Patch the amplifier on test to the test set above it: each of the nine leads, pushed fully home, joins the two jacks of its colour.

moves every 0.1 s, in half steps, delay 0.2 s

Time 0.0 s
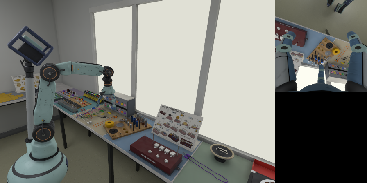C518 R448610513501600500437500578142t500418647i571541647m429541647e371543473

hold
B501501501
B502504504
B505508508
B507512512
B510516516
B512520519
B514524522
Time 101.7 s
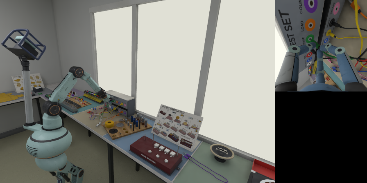C518 R422672680531570565429562467011t500475647i507501643m492501643e362566595

R522498526
R524500528
R528498534
R530498536
R526500534
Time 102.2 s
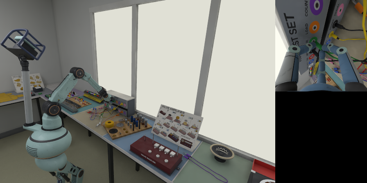C518 R425671682530570564429562466017t500475647i510508644m493510644e363568597

R514506520
R500508504
R488514490
R488512488i482494490m515492490
Ri484500493m516498492
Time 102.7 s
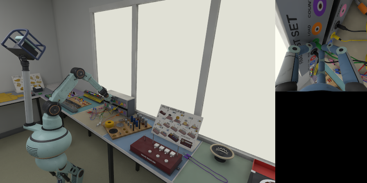C518 R425672683531570565429562467012t500475647i508498642m491501642e363568597

R496500494i486503494
hold
R498502498
R498502498
Rt500505500i509510504m494509503
Ri514516505m487512505
R498502498i515518506m485514505
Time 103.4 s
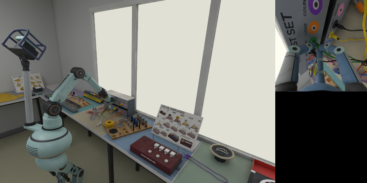C518 R424672682531569565429563467011t500476647i508498642m492500643e363568597

R500498500i508509503m491508503
R498494498i501501500m499502500
R494482492i497497499m503498499
R486472488
R468466492496502500500m502498500
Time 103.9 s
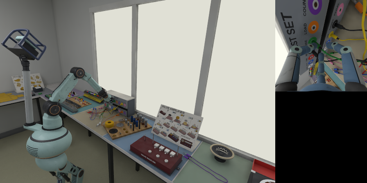C518 R423671681531570565429562467027t500480647i519512647m481512647e362566595

R446466501492506500500i499499500
R422476513488510498500
R406486527486514498500
R416498543484518498500
R439510555484522496500
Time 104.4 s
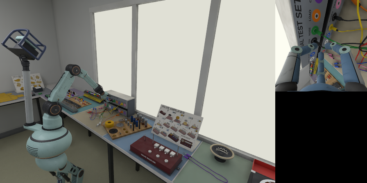C518 R407663683536574557427560467024t500480647i517510647m483510647e350559593

R469530558484528498500
R492546552484534498500
R502568536480538500500
R504580520476540500500
R502582512478538502500
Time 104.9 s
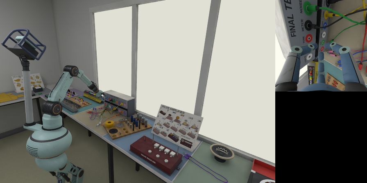C518 R400671695548580535421558478024t500480647i517510647m483510647e345571610

R502574508482534502500
R502554504486524502500
R500530502492514500500
R500514500496506500500
R500506500498502500500
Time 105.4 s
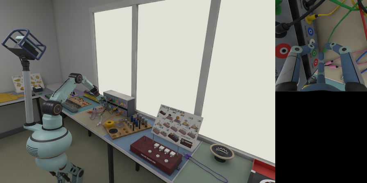C518 R400690697553585505416553493024t500480647i517510647m483510647e346590624

hold
hold
hold
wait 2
R504506500t500505500i496497500m505497500
R508512502
